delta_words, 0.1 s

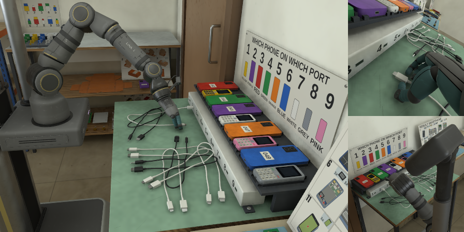R 29 503 878, 37 93 7, 20 0 -98, 12, tips 14 22 91, 14 57 92, 6 36 62. Base. Camera 502, 1 46 89, 100 -1 0

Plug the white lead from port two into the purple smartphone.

R down 1 close 4t501503500i501496500m500500500 B500500500
